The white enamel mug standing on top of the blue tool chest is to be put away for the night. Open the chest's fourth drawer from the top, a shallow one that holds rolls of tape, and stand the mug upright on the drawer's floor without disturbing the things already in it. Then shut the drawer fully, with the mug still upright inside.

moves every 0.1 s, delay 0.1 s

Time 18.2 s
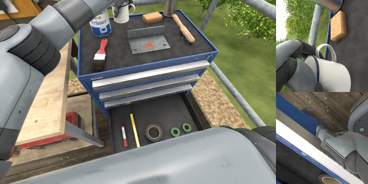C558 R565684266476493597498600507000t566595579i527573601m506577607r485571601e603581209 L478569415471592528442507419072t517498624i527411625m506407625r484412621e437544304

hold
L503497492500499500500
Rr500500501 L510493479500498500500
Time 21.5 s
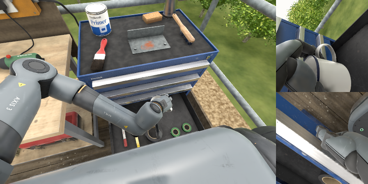C558 R565684266476493597498600506000t566595579i527574601m506577607r485571602e603581209 L524641314487591539412507453072t518498624i527411625m506408625r484412621e426565300

L482551506500506500500e489525488
L482551509500504500500e491528486
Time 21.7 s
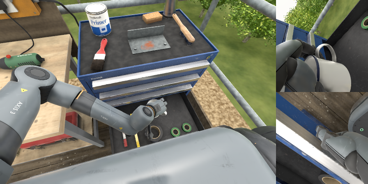C558 R565684266476493597498600506000t566595579i527574601m506577607r485571602e603581209 L520652315489592539409506459072t518498624i527411625m506408625r484412621e423569298

L483551511e494529485
L484551513e498529485
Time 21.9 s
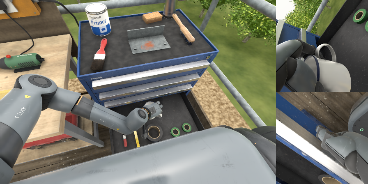C558 R565684266476493597498600506000t566595579i527574601m506577607r485571602e603581209 L517663317490591539408506462072t518498624i527411625m506408625r484412621e421576295

L486548515500498500500e502530484
L487544516500496500500e505529483
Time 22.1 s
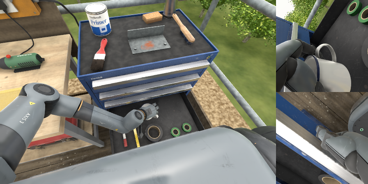C558 R565684266476493597498600506000t566595579i527574601m506577607r485571602e603581209 L513675320490592539408506462072t518498624i527411625m506408625r484412621e421582292

L491538512500496499500e507526484
L496530505
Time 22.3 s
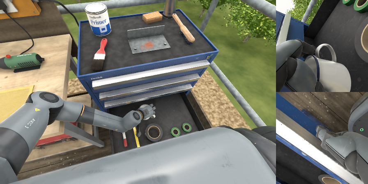C558 R565684266476493597498600506000t566595579i527574601m506577607r485571602e603581209 L510685323489592539409506460072t518498624i527411625m506408625r484412621e422588288

L499523501
L500516500
